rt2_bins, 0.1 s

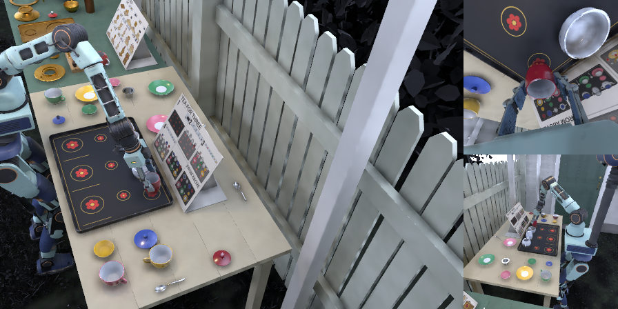R 462 -447 90, 30 -17 -94, 49 87 -1, 66. Base. Camera 126 -1606 1443, 36 61 -70, 90 -44 9

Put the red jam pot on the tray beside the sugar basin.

0 127 129 124 130 126 128 150 128 128 128
